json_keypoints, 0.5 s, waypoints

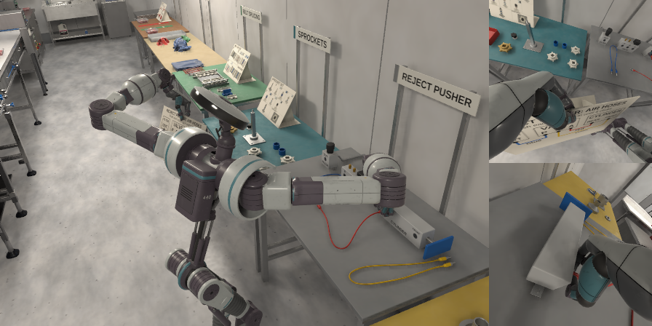R 693 -392 41, 1 8 -100, -45 -89 -8, 0, tips 21 42 133, 28 69 135, 9 56 79. L 319 644 362, -42 -57 -71, -86 0 50, 0, tips 20 -48 153, 27 -64 154, 6 -66 154. Base. Camera -732 -1092 1240, 55 66 -51, 74 -67 -6
{"right": {"points": [691.6, -402.3, 160.4, 697.4, -383.3, 41.7, 688.2, -401.3, 40.1], "thumb": [21.0, 41.9, 132.7], "index": [27.6, 69.2, 135.0], "middle": [8.8, 56.0, 78.7]}, "left": {"points": [368.4, 711.7, 447.2, 309.9, 643.6, 366.9, 327.2, 643.6, 356.9], "thumb": [20.4, -47.9, 152.6], "index": [27.4, -64.5, 154.4], "middle": [6.1, -66.2, 154.3]}, "base": [0.0, 0.0, 0.000]}

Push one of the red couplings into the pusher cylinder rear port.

{"right": {"points": [698.7, -403.7, 159.5, 703.8, -384.3, 40.8, 694.6, -402.5, 39.2], "thumb": [26.8, 60.1, 123.2], "index": [30.9, 51.7, 124.7], "middle": [8.8, 55.1, 78.6]}, "left": {"points": [372.0, 711.3, 447.2, 313.0, 643.2, 367.3, 330.3, 643.1, 357.1], "thumb": [27.4, -80.9, 137.6], "index": [28.8, -43.7, 144.3], "middle": [6.6, -55.7, 149.1]}, "base": [0.1, 0.0, 0.000]}
